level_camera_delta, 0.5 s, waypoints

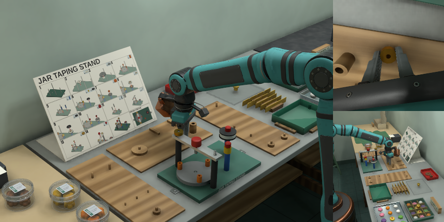R 59 988 1604, 0 100 0, -41 0 -91, 27. Base. Camera 997, 0 48 88, 100 0 0

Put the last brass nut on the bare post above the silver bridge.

R501468500500500500473 B500500500
